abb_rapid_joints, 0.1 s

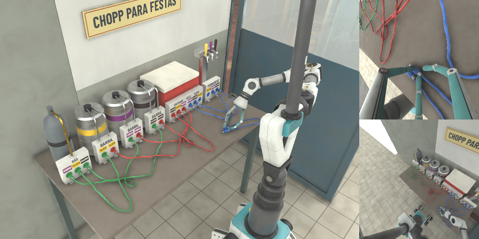R joints 92 77 -106 119 -72 48 -53, 429 -152 816, 8 57 -82, -12 -81 -58, 26, tips 0 -20 199, 17 9 199, -17 9 199. Torso joints 264. Base. Camera -389 1072 1973, 56 -56 -61, -70 -71 1
MoveAbsJ [92.2,77.2,-105.6,118.8,-72.3,48.0,-53.0], vmax, fine, tool0;
g_MoveTo 25.9;
Set_thumb [0.0,-20.0,199.5];
Set_index [16.7,8.7,198.9];
Set_middle [-17.1,8.7,198.8];
Set_torso [264.0];
Set_base [0.0,0.0,0.0];

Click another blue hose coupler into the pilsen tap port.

MoveAbsJ [91.6,77.1,-105.9,118.8,-72.8,47.3,-53.0], vmax, fine, tool0;
g_MoveTo 19.1;
Set_thumb [0.0,-16.2,199.6];
Set_index [12.8,7.8,199.5];
Set_middle [-13.8,8.2,199.2];
Set_base [0.3,0.1,0.0];
